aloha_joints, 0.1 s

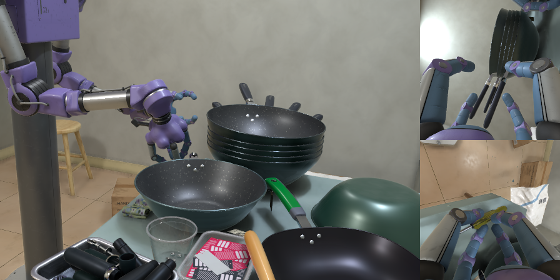R joints 8 -8 91 58 -112 7, 555 -74 58, 11 48 -87, 83 44 35, 29, tips 0 -31 184, 16 -1 179, 0 18 179, -18 -1 179. L joints -22 6 97 151 -45 -71, 534 172 179, 86 -47 21, -26 -75 -61, 92, tips 0 56 179, 56 0 179, 0 -56 179, -55 0 179. Camera 869 -1341 521, -15 95 -29, 98 17 5
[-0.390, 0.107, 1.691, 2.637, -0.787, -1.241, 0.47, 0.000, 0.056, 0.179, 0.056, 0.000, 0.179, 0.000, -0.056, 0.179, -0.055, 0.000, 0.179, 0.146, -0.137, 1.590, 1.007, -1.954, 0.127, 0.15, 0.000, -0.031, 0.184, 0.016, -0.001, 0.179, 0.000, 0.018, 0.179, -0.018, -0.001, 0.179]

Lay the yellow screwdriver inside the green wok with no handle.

[-0.390, 0.106, 1.692, 2.637, -0.786, -1.241, 0.47, 0.000, 0.056, 0.179, 0.056, 0.000, 0.179, 0.000, -0.056, 0.179, -0.056, 0.000, 0.179, 0.150, -0.139, 1.614, 1.028, -1.995, 0.159, 0.07, 0.000, -0.025, 0.182, 0.016, -0.001, 0.179, 0.001, 0.017, 0.179, -0.010, -0.008, 0.175]
